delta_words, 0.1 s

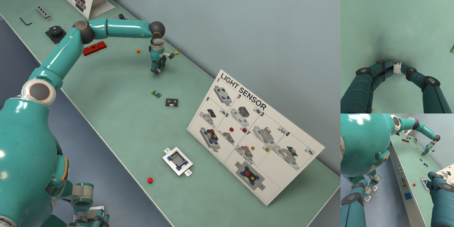R -224 698 127, -19 51 84, 83 -37 41, 126, tips 0 -75 146, 12 74 147, -12 74 147. L -56 938 919, -1 100 0, -45 0 -89, 13, tips 0 16 145, 12 -15 146, -12 -15 146. Base. Camera 956, 0 82 57, 100 0 0

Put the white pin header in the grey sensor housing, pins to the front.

L right 0 close 13t500490496i500509497m500509497 B500500500
